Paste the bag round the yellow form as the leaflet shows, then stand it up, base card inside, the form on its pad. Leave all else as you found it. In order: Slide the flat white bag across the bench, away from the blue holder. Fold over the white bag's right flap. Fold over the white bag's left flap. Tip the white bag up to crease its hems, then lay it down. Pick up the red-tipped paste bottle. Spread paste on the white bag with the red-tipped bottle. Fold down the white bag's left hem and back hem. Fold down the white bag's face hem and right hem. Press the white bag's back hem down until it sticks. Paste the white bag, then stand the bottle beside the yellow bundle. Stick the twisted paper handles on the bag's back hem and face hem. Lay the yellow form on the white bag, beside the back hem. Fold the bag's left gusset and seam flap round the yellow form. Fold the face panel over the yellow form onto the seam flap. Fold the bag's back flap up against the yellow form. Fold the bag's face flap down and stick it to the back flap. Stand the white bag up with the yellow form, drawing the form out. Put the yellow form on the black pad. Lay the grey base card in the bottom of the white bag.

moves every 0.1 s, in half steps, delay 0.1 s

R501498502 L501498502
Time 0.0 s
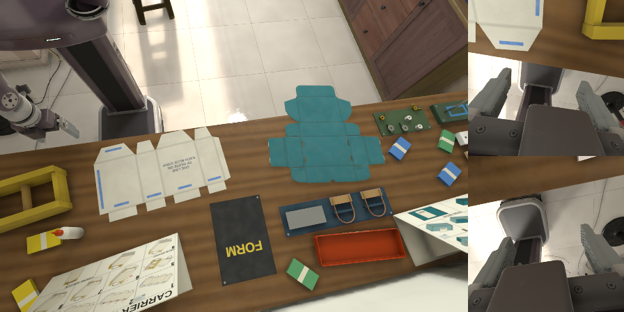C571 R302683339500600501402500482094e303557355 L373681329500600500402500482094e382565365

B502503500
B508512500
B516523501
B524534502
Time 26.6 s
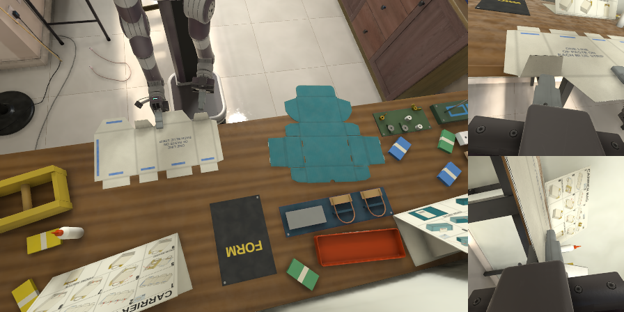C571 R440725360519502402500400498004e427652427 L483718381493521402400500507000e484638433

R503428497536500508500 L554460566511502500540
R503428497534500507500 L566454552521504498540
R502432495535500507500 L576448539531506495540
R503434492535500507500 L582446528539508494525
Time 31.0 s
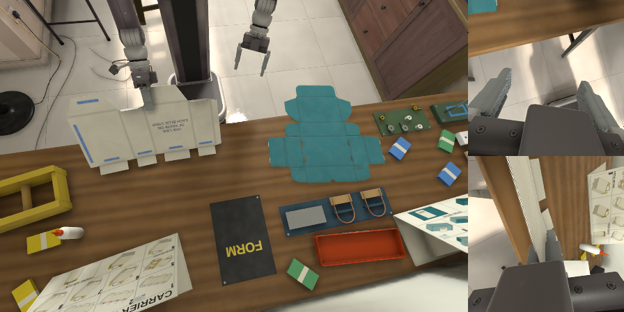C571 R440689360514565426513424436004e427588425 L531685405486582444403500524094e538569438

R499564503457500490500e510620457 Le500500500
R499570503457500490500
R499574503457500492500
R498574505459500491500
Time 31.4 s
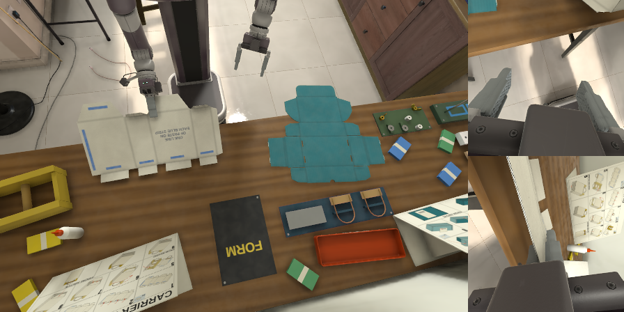C571 R440703360517538409507408463004e428616419 L531685405486582444403500524094e538569439

R498576505462500492500
R500574504465500493500
R501564506469500494500
R499550507476500495500
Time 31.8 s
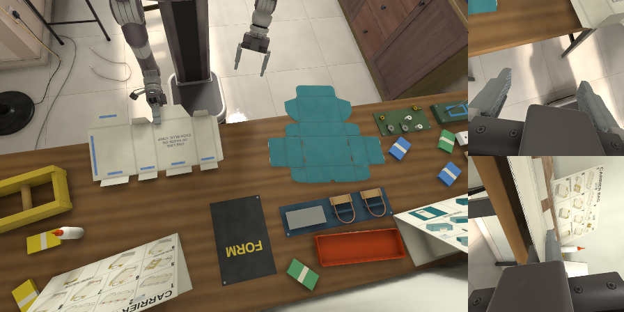C571 R440719360519510402502401490004e428648424 L531685405486582444403500524094e538569439

R498532505486500497500
R498518505495500498500
R499508503
R500502500500500500500
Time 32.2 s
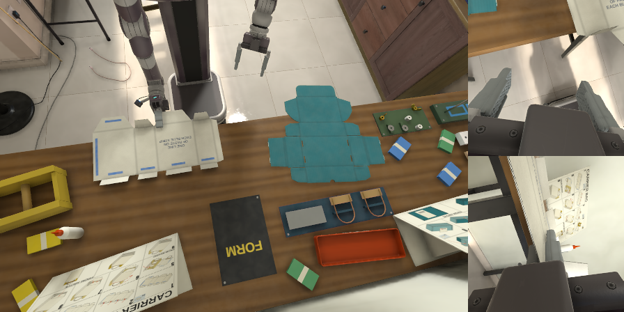C571 R440725361519500402500400500004e427657427 L531685405486582444403500524094e538569439

hold
hold
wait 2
R499500503
R498500501
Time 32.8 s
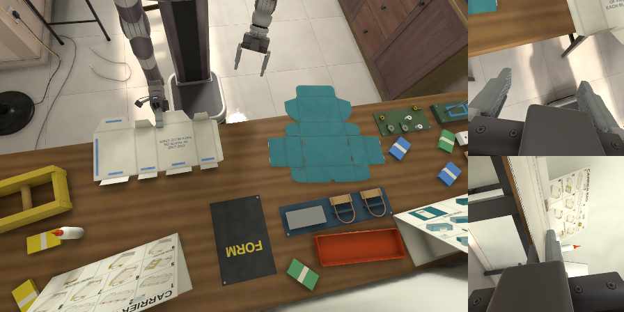C571 R440725361519500402500400500004e427657428 L531686405486582444403500524094e538569439

hold
hold
hold
R499500503500500500540
R499498503500500500540
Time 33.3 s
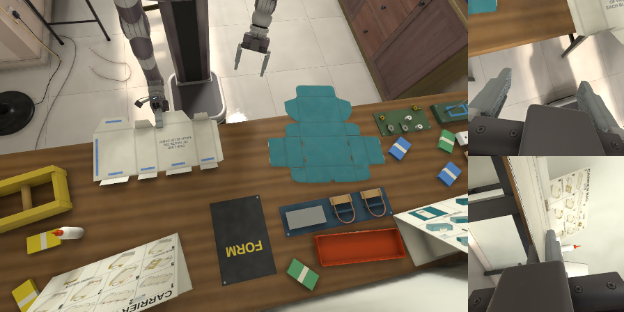C571 R440725361519500402500400500009e427657427 L531686405486582444403500524094e538569439

R499498503500500500540
R499498503500500500528
hold
R500498500
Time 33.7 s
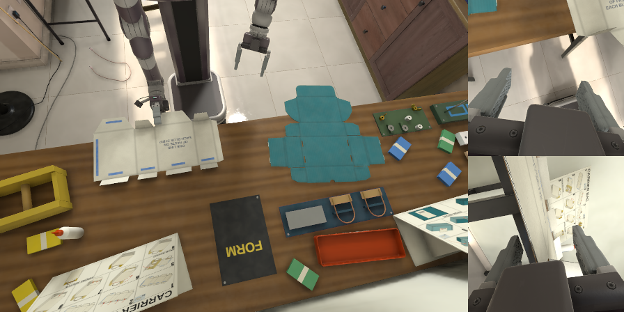C571 R439725361519501402500400499072e427657427 L531686405486582444403500524094e538569439

R495498519
R489500555
R484498579
R483492586
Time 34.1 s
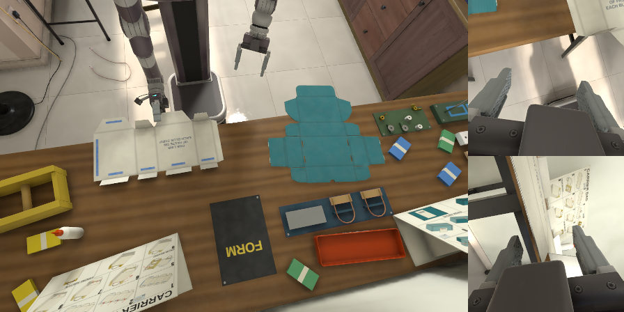C571 R438725368519501402500400499072e426656430 L531686405486582444403500524094e538569439

R484470570
R490434543
R496418515502502488500
R498422490507506471500
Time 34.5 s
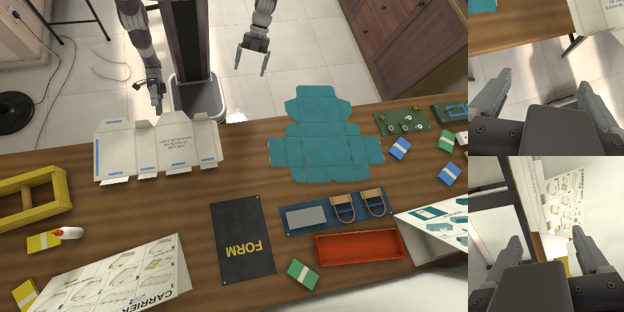C571 R436716381518502402499400498072e427645430 L531686405486582444403500524094e538569438

R499440478514510446500e524432474
R499462477521516421500
R499476477521522406500
R497482477517526399500e537466490 Le498500501
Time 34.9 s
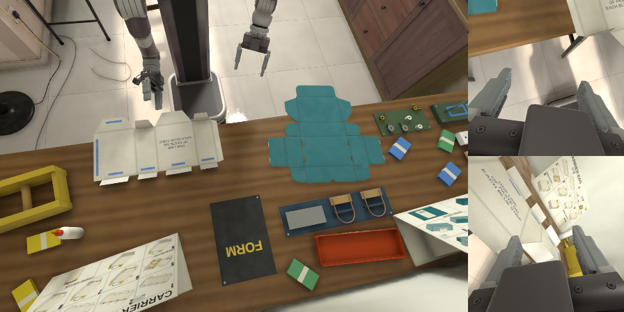C571 R435705376511507401453412489072e433632426 L531686405486582444403500524094e539569438

R496482476511526399500e533470490 Le496500502
R497482473507528399500
R496482471501530397500
R496482471497530397500
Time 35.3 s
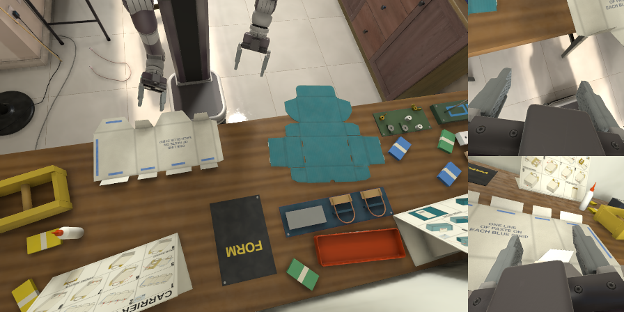C571 R434702370497512401405470500072e439626425 L531686405486582444403500524094e539569438

R496482471493530398500
R497482473491530397500
R497484473485530400500
R497482473481530401500
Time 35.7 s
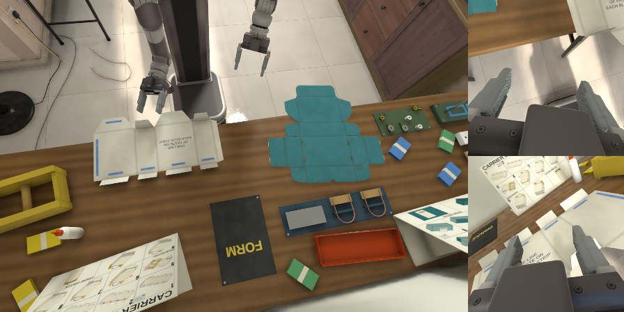C571 R434698364483513402414545521072e442622426 L531686405486582444403500524094e539569438

R497482473477530401500
R497482473473530403500
R497482473470530404500
R495482474466530406500
